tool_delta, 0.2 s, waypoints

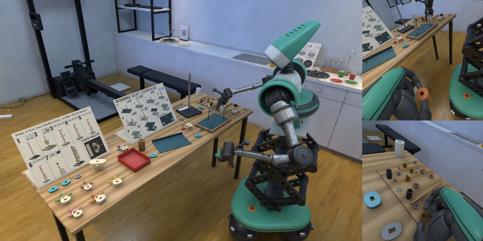R 293 921 1839, -34 94 9, 25 0 97, 14, tips 17 26 107, 17 67 108, 6 44 74, -10 40 66, -22 39 59. L 264 863 1067, 33 94 11, 30 0 -95, 12, tips 17 -28 107, 18 -64 108, 6 -45 63, -10 -43 56, -22 -42 51. Base. Camera 940, 0 49 87, 100 -1 0

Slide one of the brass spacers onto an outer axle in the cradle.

R494504511500499501500t500501499i500500500m500500500r500500500l500500500 L500500500500500500488t500494497i501509496m500501500r500501500l500500500 B500500500
